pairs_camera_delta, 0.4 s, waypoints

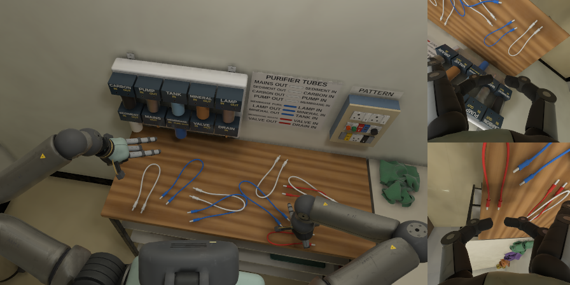R 336 337 1231, 23 38 89, -14 -89 42, 18, tips 0 -19 129, 23 103 129, 0 16 130, -23 103 129. L -277 50 1091, 27 22 94, -91 39 17, 18, tips 0 19 129, 23 -100 132, 0 -17 131, -23 -100 132. Base. Camera 1329, 2 -56 -83

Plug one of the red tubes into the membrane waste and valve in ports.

R: position x=+13 y=+28 z=+18 rotation rx=-2.7 ry=+4.0 rz=+8.5 grip=+1 thumb thumb_x=+0 thumb_y=+0 thumb_z=+0 index index_x=+0 index_y=+0 index_z=+1 middle middle_x=+0 middle_y=+0 middle_z=+0 ring ring_x=+0 ring_y=+0 ring_z=+1 | L: position x=+0 y=+0 z=+0 rotation rx=+0.0 ry=+0.0 rz=+0.0 grip=-1 thumb thumb_x=+0 thumb_y=+0 thumb_z=+0 index index_x=+0 index_y=-4 index_z=-4 middle middle_x=+0 middle_y=+0 middle_z=+0 ring ring_x=+0 ring_y=-4 ring_z=-4 | base forward=+0 left=+0 turn_left=+0.0
